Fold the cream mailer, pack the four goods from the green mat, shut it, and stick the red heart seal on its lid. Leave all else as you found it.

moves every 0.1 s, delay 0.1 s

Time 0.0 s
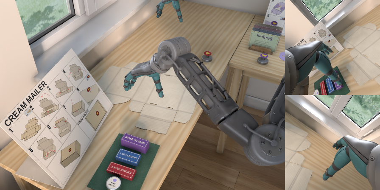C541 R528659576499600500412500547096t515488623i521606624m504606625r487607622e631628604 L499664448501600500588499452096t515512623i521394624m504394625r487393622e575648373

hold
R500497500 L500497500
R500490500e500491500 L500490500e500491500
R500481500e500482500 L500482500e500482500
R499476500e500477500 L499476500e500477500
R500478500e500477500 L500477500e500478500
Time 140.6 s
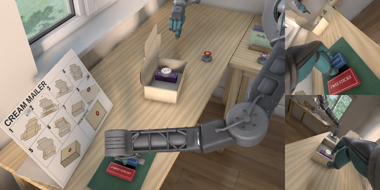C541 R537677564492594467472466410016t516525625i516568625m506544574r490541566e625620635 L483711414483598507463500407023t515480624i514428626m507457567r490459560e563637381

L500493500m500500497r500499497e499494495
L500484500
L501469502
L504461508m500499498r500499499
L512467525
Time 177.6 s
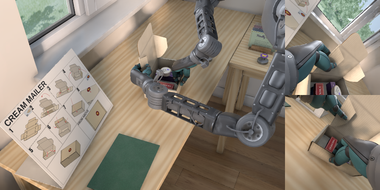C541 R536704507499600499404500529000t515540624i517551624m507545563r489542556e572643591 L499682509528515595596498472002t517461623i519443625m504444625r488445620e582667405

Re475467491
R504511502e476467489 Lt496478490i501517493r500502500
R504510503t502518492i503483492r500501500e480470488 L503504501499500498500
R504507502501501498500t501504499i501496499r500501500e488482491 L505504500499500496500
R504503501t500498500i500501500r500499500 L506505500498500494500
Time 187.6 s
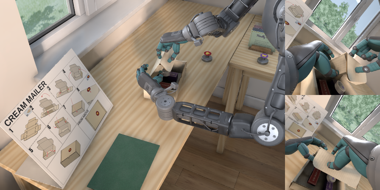C541 R520672508470595508410469529016t515523624i516563625m507544567r490541559e596668573 L507684503523514596590534474047t515486624i521424625m504424626r488424622e597674414

R512512497504500511500 L499504479503501511500
R509511497503500510500 L493502471502500507500
R508511498503500510500 L491501466501500504500t500498501e496496488
R509513498504500511500e506500508 L494498467493499499500t500500501
R510515497505501512500 L497494471484497494500
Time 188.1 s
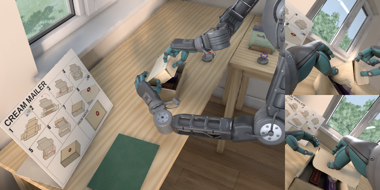C541 R524676507454588512416452527016t515523624i516563625m507544566r490541559e600669576 L505686490522514597586544474043t515481624i521424625m504424626r488424622e598674414

R511517497505501514500 L501491474478496491500t500501500
R511519497506500515500 L502491476477496491500
R510519497506500516500 L502490476477496491500
R508518498505500515500t501505499m500500501r500501501 L501490477478495491500
R507517498505500514500 L501491477478495491500
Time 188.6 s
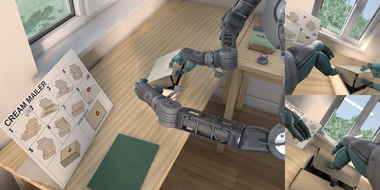C541 R529684505432570520433429522016t515523624i516563625m507544566r490541559e605670578 L506682475520550584594516468044t515482625i521424625m504424626r488424622e594654380

R506516499505500512500 L501491478478496491500
R503511499503500508500 L500494485485497493500
R501505500 L499497493
hold
L501501501500500500500
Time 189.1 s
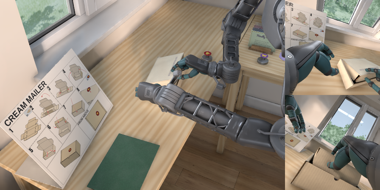C541 R531687505424561523442421519016t515523624i516564625m507544567r490542560e606671577 L506680468522565573596500471044t515482625i521424625m504424626r488424622e588638369

L500501500
hold
Rt501504499
R499502502497500491500t500502500i500498500e499499503
R498503503493500480500t500499500i500501500
R498503504491500473500t500497500i500503500
